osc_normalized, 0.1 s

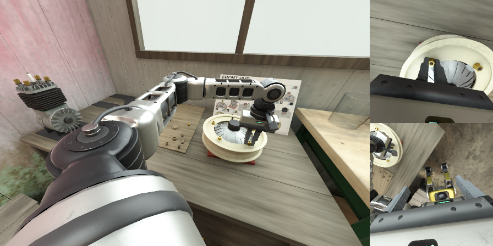R 340 25 488, 0 0 -100, 0 -100 0, 110. L 489 259 113, 0 0 -100, -61 79 0, 13. Base. Head 60 35. Camera 85 76 451, 42 71 -57, 86 -51 0

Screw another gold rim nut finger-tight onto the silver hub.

[0.000, 0.000, 0.000, 0.000, 0.000, 0.000, -1.00, 0.000, 0.000, -0.006, 0.010, -0.005, -0.309, 1.00, 0.000, 0.000, 0.000, 0.000, 0.000]
